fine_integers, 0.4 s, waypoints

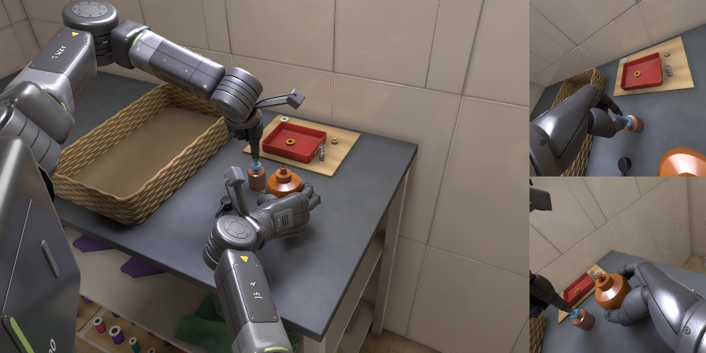R 420 319 894, 15 90 -42, 99 -16 0, 64, tips 16 8 124, 24 87 125, 6 88 126, -10 43 56, -22 42 51. L 392 445 914, 0 0 -100, -22 -98 0, 0, tips 17 -37 125, 16 -56 126, 7 -45 63, -10 -43 56, -22 -42 51. Base. Camera 261 -326 1472, 15 77 -63, 97 -24 -7
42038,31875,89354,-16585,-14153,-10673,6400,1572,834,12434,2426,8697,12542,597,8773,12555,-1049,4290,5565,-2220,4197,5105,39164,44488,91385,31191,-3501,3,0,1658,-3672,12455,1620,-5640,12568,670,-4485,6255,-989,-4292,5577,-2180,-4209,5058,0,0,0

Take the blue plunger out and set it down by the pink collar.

42015,31897,89250,-16588,-14122,-10653,4921,1782,5621,11035,2207,6285,12243,531,6175,12054,-1068,4312,5521,-2155,4114,5071,39200,44471,90568,31188,-3495,10,0,1826,-4783,12120,1731,-4664,12269,668,-4482,6238,-1002,-4315,5565,-2142,-4210,5048,-5,2,-1
